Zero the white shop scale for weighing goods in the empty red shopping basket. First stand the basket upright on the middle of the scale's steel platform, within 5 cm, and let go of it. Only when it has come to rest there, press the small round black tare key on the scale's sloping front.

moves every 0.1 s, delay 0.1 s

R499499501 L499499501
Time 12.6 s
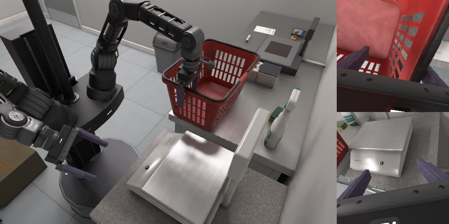C545 R445662352581559494486510401110e328590404 L521665434500600500446500416110e454590486

R499496501 L499496501
R499489501e500491500 L499490501e500491500
R499482501e500482499 L499482501e500482500
R499477501e500478500 L499477501e500478500
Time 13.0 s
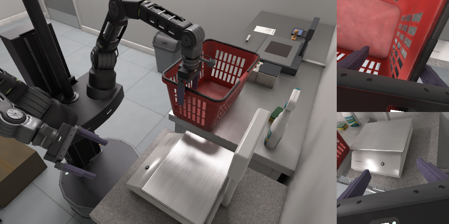C545 R445658352581559494486510401110e328588405 L521661434500600500446500416110e454589486

R500477501e500479501 L499477501e500479500
R500481501e501480499 L499481500e500480500
R499489501e500485498 L499489500e500485500
hold
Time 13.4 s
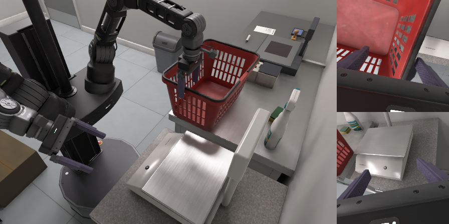C545 R445649352581559494486510401110e328579405 L520652434500600500446500416110e454579486

hold
hold
L500498501
hold
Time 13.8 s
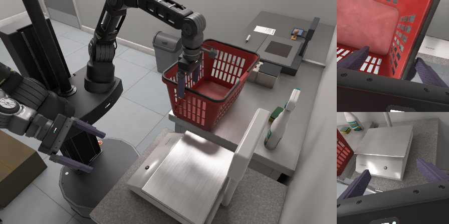C545 R445649352581559494486510401110e328578404 L520652434500600500446500416110e454578486

L497495501499498500500
L493488499498494499500
L489481499496490499493
L486475501495486499500
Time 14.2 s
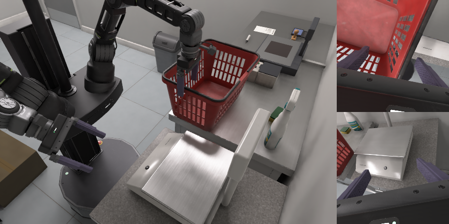C545 R445649352581559494486510401110e328578404 L519649434501600498451499413110e453577487

L486472505494484499488
L489473510494483499500
L492476515494482500489
L493479518494482500500
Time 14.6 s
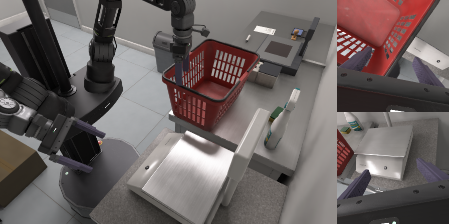C545 R445649352581559494486510401110e328577404 L514638436504599489474491404094e447573496

L495482522494483499495
L497485525494483499500
L498489528494482499495
L499492529494482499500
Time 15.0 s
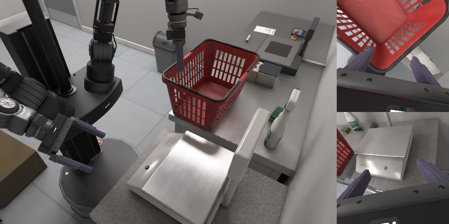C545 R445649352581559494486510401110e328578404 L512630448511598481505480402083e440572514

L501494530494483499495
L502497532495483499500
L502499533494482499496e490510534
L502501533494482499500e489512534
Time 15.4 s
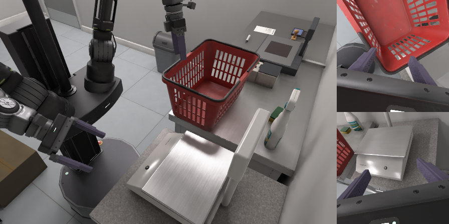C545 R445649352581559494486510401110e328578404 L513629460517596477527472408074e436574526

L503503533494483499495
L503504534494483499500
L503505534494482499500
L503505534495482499500
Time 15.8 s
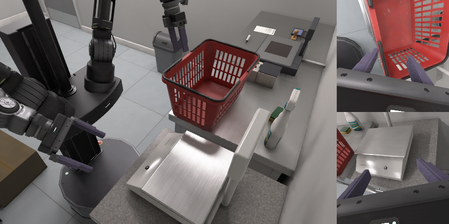C545 R445649352581559494486510401110e328578404 L514631477527592473553462424069e427581542

L503505532495483499500
L502505531495484499500
L502505527495486499500e485510513
L501503519496489500500e490507510
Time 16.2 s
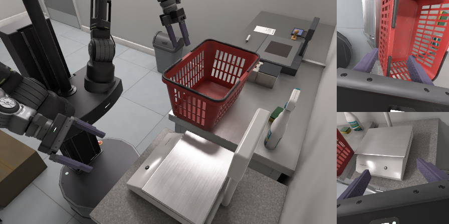C545 R445649352581559494486510401110e328578404 L515633490535590473569456443069e419585549

L501501511498494500500
hold
hold
hold
hold
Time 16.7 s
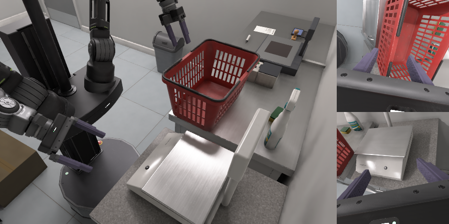C545 R445649352581559494486510401110e328577404 L516633493537589473572454447069e417586551

L504510497500500500496
L508521494500499500490
L512532491
L515537489500500500485
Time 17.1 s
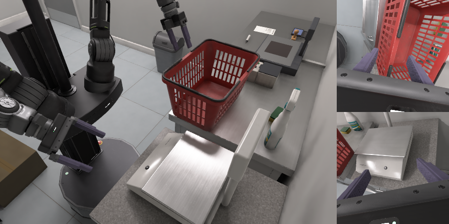C545 R445649352581559494486510401110e328577404 L519642490536589473572455448063e420584548

L514535489
L512530491500500499495e513495490
L509522493
L506516495
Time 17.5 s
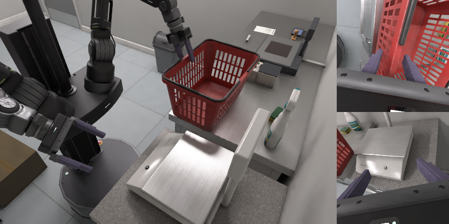C545 R445649352581559494486510401110e328578404 L524655487536589474572455447049e425581544

L503508497
L501502499
hold
L499499501500500500460
L499499500500500500460
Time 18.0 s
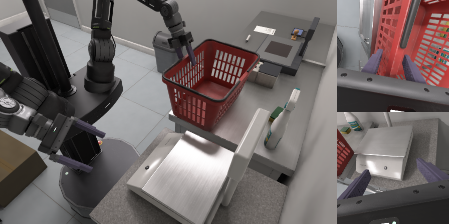C545 R445649352581559494486510401110e328578405 L525658486537589473572455447049e427580542

L500499500500500500460
L500500500
L500500500500500500460
L499500500500500500466
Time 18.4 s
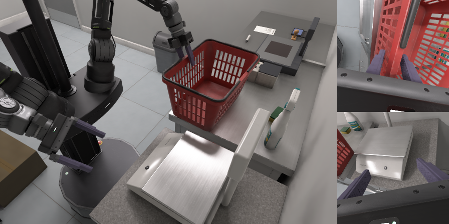C545 R445649352581559494486510401110e328578404 L525658486537589473572455447034e427580542

hold
hold
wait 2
L499491500
L499482500
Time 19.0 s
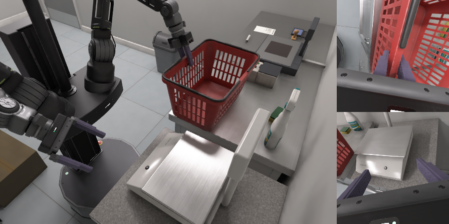C545 R445649352581559494486510401110e328578404 L526658486537589473572455447021e427580542

L501471499
L502466499
L501468500
L500476500
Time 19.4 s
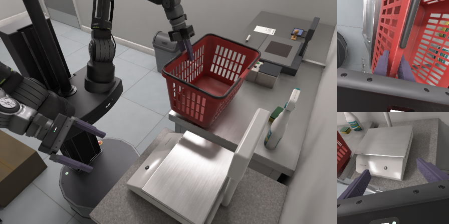C545 R445649352581559494486510401110e328578405 L525649486534591475573458446021e427580541

L500487499
L501494499
hold
L500497500
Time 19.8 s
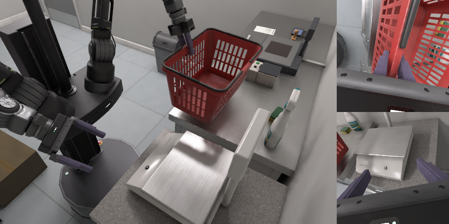C545 R445649352581559494486510401110e328578405 L525643486534590475573457447021e427580541

L499496498
L496491491498499497500
L493485482498498497500e498502504
L488480470498498497500
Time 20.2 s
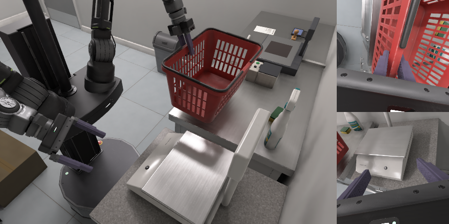C545 R445649353581559494486510401110e328578404 L524641483535590476574457448021e427579541

L484477460497499497500
L483477455497499497500
L482479453497498497500
L481483452
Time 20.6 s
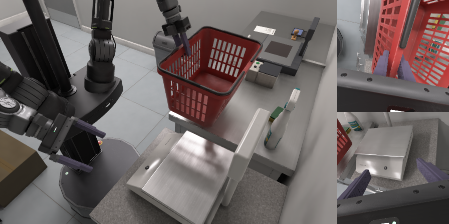C545 R445649352581559494486510401110e328578404 L518633466537590478576457452021e429576535

L480486452497500497500
L479489451
L479491451
L479493451498501497500
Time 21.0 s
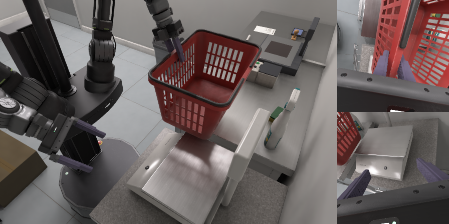C545 R445649352581559494486510401110e328578404 L510629447537590478577456454021e432574528

R500500501500500500478 L480495451
R503506504499499501500 L480496451498502497500
R508514508498498502460 L480498452
R513522513498497503460 L480499452497502497500
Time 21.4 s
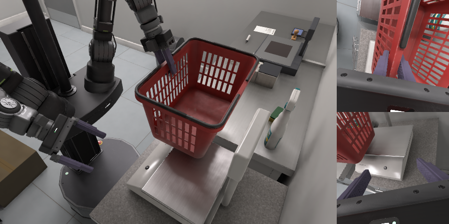C545 R446651353580559494486509401110e329577404 L501628425538590478577457454021e437571514

R516529517497496504460 L480500452497502497500
R518532519496496504460 L480501451
R518532519497496503460 L481502453498502497500e499501464
R515529518498497502460 L483501458
